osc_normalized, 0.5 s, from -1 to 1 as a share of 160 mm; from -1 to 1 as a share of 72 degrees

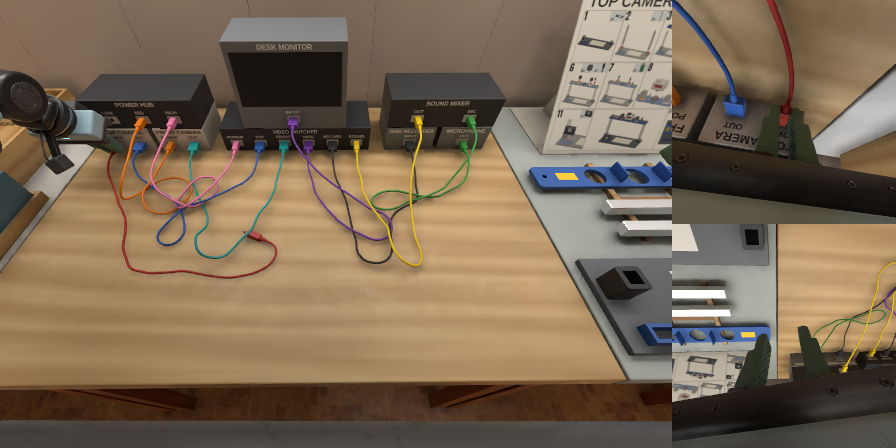R 464 -387 233, 25 7 -97, -26 97 0, 32. L 723 491 31, 52 1 -86, -1 100 1, 11. Base. Head 0 53. Camera 211 1 432, 60 0 -80, 0 -100 0

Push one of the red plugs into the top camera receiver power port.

[0.000, 0.000, 0.000, 0.000, 0.000, 0.000, 0.42, -0.012, 0.003, -0.001, -0.004, -0.001, 0.005, 0.48, 0.000, 0.000, 0.000, 0.000, 0.000]
